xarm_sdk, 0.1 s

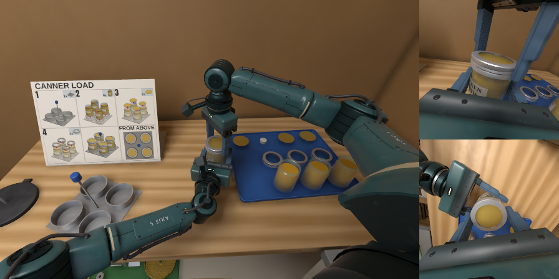R 481 -261 155, -1 0 -100, 100 6 -1, 72. L 493 -271 112, 76 -65 0, -65 -76 0, 67. Base. Head -27 40. Camera 105 -39 542, 68 -35 -65, -46 -89 0
right.set_servo_cartesian([481.2, -261.4, 155.3, -179.5, -0.1, 93.3])
right.set_gripper_position(555)
left.set_servo_cartesian([493.0, -271.2, 111.8, 124.4, -89.8, 15.1])
left.set_gripper_position(518)
base.move(0.0, 0.0, 0.0)
head.move(-27.4, 40.4)

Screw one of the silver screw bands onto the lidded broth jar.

right.set_servo_cartesian([480.3, -262.0, 154.2, -179.4, 0.4, 68.1])
right.set_gripper_position(478)
left.set_servo_cartesian([492.6, -271.0, 113.2, -42.1, -89.8, 181.6])
left.set_gripper_position(442)
base.move(0.0, 0.1, 0.0)
head.move(-27.3, 40.3)
